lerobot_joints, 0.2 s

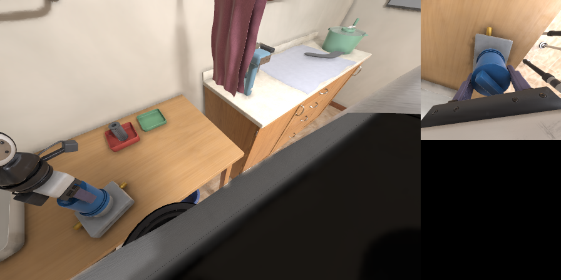R joints -103 105 76 128 70 92 -163, 530 214 156, 0 0 -100, -69 -72 0, 69. Torso joints 616. Base. Camera 234 -39 561, 53 -32 -79, -52 -85 0
{"j1.pos": -103.4, "j2.pos": 104.6, "j3.pos": 75.9, "j4.pos": 127.7, "j5.pos": 69.8, "j6.pos": 91.8, "j7.pos": -162.8, "grip.pos": 63, "t1.pos": 616.3, "forward.pos": 0.0, "left.pos": 0.0, "turn_left.pos": 0.0}

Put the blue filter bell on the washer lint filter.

{"j1.pos": -103.4, "j2.pos": 104.5, "j3.pos": 76.3, "j4.pos": 127.9, "j5.pos": 70.2, "j6.pos": 91.5, "j7.pos": -162.9, "grip.pos": 54, "t1.pos": 616.3, "forward.pos": 0.0, "left.pos": 0.0, "turn_left.pos": 0.0}
